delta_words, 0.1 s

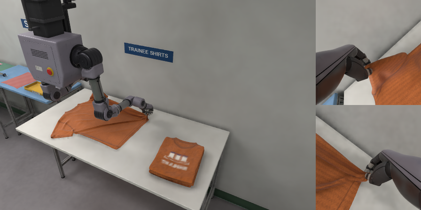R -75 1033 1498, 5 99 9, 46 -11 88, 0, tips 14 45 121, 21 58 125, 5 59 125, -11 53 122, -30 54 109. L -535 932 1757, 10 99 13, -62 16 -77, 0, tips 16 -44 122, 22 -59 125, 5 -58 125, -11 -53 122, -30 -55 109. Base. Camera 1900, 1 53 85, 100 -2 0

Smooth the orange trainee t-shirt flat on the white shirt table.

R left 4 down 3 near 7 tipaway 2 tipright 1t505521489i499484494m500491496r500501500l500500500 L left 13 down 2 near 25 tipaway 1 ccw 1t503478489i499515494m500507496r500500500l500500500 B500500500
